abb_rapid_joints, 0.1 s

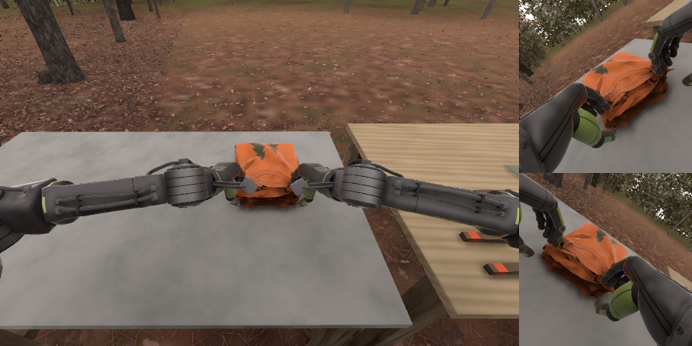R joints 78 49 -86 121 37 -61 76, 502 -100 71, 17 21 -96, 96 17 21, 35, tips 15 22 124, 21 72 125, 4 72 125, -12 72 122, -28 75 109. L joints 79 40 -88 118 35 -67 81, 506 55 71, 18 -19 -96, -96 16 -22, 34, tips 14 -22 125, 21 -71 125, 4 -71 125, -13 -73 121, -28 -74 109. Torso joints 307. Base. Head 0 42. Camera 106 0 503, 74 0 -67, 0 -100 0
T_ROB_R: MoveAbsJ [78.2,48.8,-86.4,120.9,37.3,-60.8,76.4], vmax, fine, tool0;
T_ROB_R: g_MoveTo 34.5;
T_ROB_R: Set_thumb [14.8,22.1,124.4];
T_ROB_R: Set_index [21.1,71.7,125.1];
T_ROB_R: Set_middle [4.0,71.5,125.2];
T_ROB_R: Set_ring [-12.5,72.0,121.7];
T_ROB_R: Set_little [-27.6,74.5,109.3];
T_ROB_L: MoveAbsJ [79.4,39.7,-87.6,118.2,34.6,-66.9,81.3], vmax, fine, tool0;
T_ROB_L: g_MoveTo 34.5;
T_ROB_L: Set_thumb [14.4,-22.0,124.5];
T_ROB_L: Set_index [21.1,-71.4,125.5];
T_ROB_L: Set_middle [3.8,-71.4,125.3];
T_ROB_L: Set_ring [-12.9,-72.5,121.4];
T_ROB_L: Set_little [-27.8,-73.8,109.2];
Set_torso [307.5];
Set_base [0.0,0.0,0.0];
Set_head [0.0,41.9];

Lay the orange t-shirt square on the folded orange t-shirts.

T_ROB_R: MoveAbsJ [78.9,48.9,-86.3,121.6,40.1,-62.3,75.8], vmax, fine, tool0;
T_ROB_R: g_MoveTo 34.2;
T_ROB_R: Set_thumb [15.1,22.6,124.4];
T_ROB_R: Set_index [21.1,70.9,125.1];
T_ROB_R: Set_middle [4.1,71.5,125.2];
T_ROB_R: Set_ring [-12.4,71.2,121.7];
T_ROB_R: Set_little [-27.5,74.7,109.3];
T_ROB_L: MoveAbsJ [79.7,39.8,-87.3,118.9,37.3,-67.9,81.0], vmax, fine, tool0;
T_ROB_L: Set_thumb [14.6,-22.4,124.6];
T_ROB_L: Set_index [21.1,-70.7,125.5];
T_ROB_L: Set_ring [-12.9,-71.7,121.3];
T_ROB_L: Set_little [-27.7,-73.2,109.2];
Set_base [0.0,0.1,0.0];
Set_head [0.0,42.0];
